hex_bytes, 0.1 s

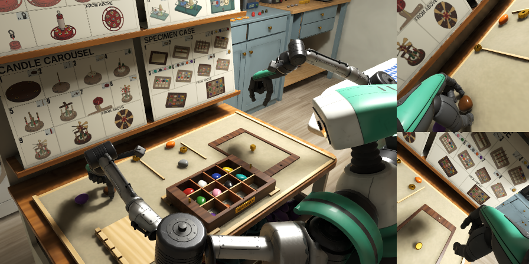R 220 525 1132, -2 100 0, -72 -2 69, 19, tips 15 23 124, 15 71 125, 6 43 74, -9 40 66, -21 39 59. L -261 683 835, 0 100 2, 36 2 -93, 28, tips 15 -17 124, 15 -77 126, 7 -43 74, -10 -41 66, -22 -39 60. Base. Camera 709, 0 50 87, 100 -1 0

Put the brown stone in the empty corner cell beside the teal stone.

800800800800800800CC9800800800800800800800800800800800800800800800800800800800800800CE580080080080080D800800800800800800800800800800800800800
